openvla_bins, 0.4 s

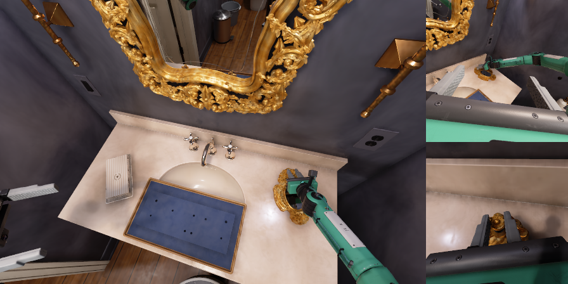R 365 138 907, -1 -43 91, 100 -9 -4, 24. L -306 138 357, 95 -17 27, 30 73 -61, 110. Camera 947, -8 -50 -86

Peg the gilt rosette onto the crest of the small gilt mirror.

129 137 142 126 127 128 0 127 128 128 128 128 128 255
